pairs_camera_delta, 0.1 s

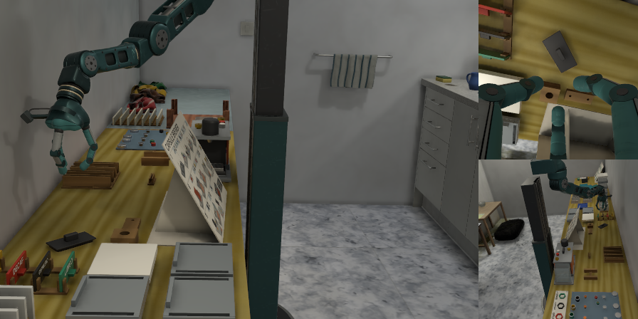R -408 13 1416, -3 96 27, 26 -26 93, 44, tips 0 -30 152, 26 15 152, -26 15 152. Base. Camera 620, 3 -96 -27

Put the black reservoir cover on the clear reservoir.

position x=-1 y=+20 z=+6 grip=+1 thumb thumb_x=+0 thumb_y=+0 thumb_z=+0 index index_x=+0 index_y=+0 index_z=+0 middle middle_x=+0 middle_y=+0 middle_z=+0 | base forward=+0 left=+0 turn_left=+0.0
